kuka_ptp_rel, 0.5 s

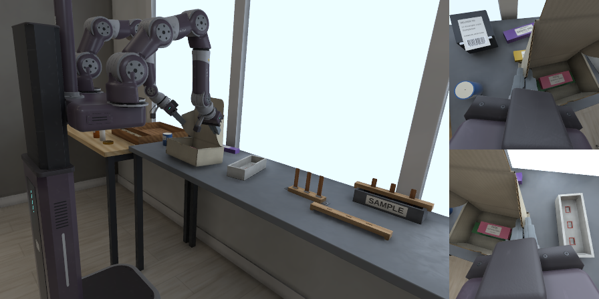R joints 0 40 20 118 -23 -43 1, 511 -132 169, 66 26 -70, 37 -93 1, 7. L joints 1 24 48 99 -28 -37 7, 510 134 166, 66 -27 -70, -38 -93 1, 7. Torso joints 799. Base. Camera -382 -1111 445, 67 69 -26, 73 -68 6

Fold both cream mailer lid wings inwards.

R: PTP_REL {A1 -17.81, A2 0.38, A3 0.42, A4 -1.23, A5 44.49, A6 -0.39, A7 -2.68}
R: GRIP(6.2)
L: PTP_REL {A1 -17.74, A2 0.08, A3 0.77, A4 -0.86, A5 50.40, A6 -0.97, A7 -10.70}
L: GRIP(5.7)
